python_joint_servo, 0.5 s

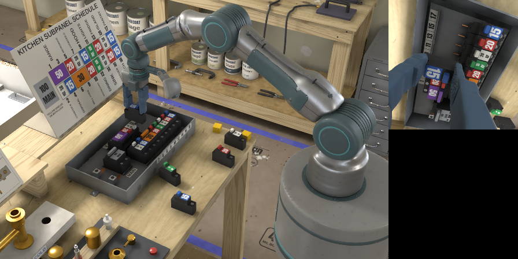R joints 8 60 62 0 58 -97, 737 -96 992, 0 0 -100, -100 1 0, 45. Torso joints 312. Base. Camera -150 1102 2065, 39 -68 -62, -87 -49 0
arm.servo_j([0.135, 1.044, 1.084, 0.001, 1.013, -1.700])
arm.gripper.move(0.045)
torso.move(0.312)
base.move(0.000, 0.000, 0.000)

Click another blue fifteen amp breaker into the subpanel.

arm.servo_j([0.131, 1.097, 1.101, 0.001, 0.938, -1.694])
arm.gripper.move(0.035)
